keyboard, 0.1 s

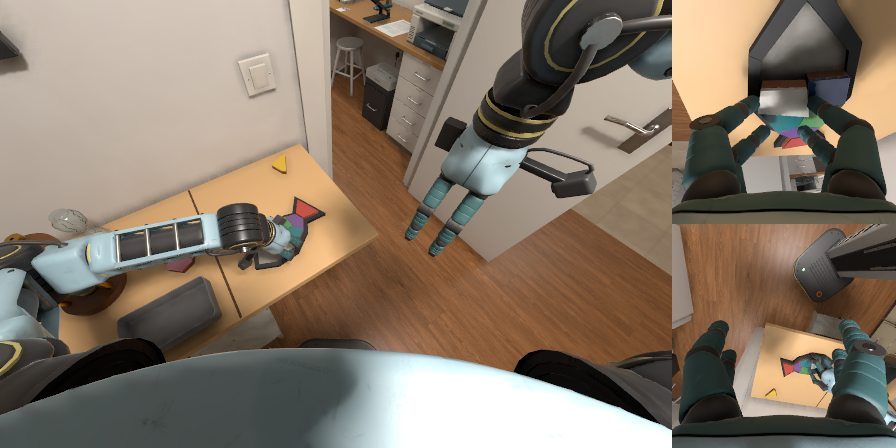R 162 271 192, 0 100 0, -65 0 -76, 112, tips 19 -66 131, 19 66 131, -19 66 131, -19 -66 131. L -135 531 279, 13 92 38, -78 -14 61, 47, tips 19 31 132, 19 -32 131, -19 -24 130, -19 24 130. Base. Camera 571, 0 85 52, 100 0 0

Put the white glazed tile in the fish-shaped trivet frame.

L> x1 thumb 0 2 0 index 0 -3 0 ring 0 1 0
